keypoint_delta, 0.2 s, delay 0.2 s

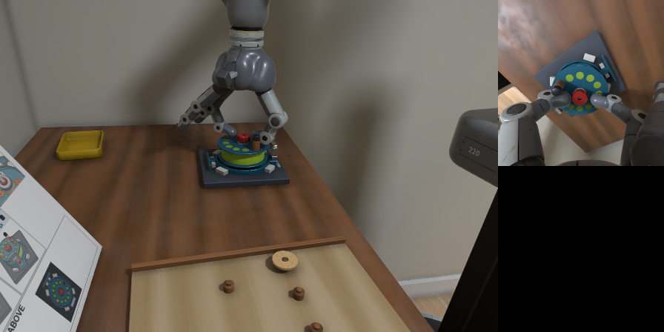R 0 276 655, 0 100 0, -91 1 42, 32, tips 0 -29 158, 30 124 157, 0 26 160, -30 123 158. Base. Camera 1143, 2 46 89, 100 -5 0

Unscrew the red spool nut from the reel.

R502499501467501472531501527t500500500i500500500m500501500r500501499
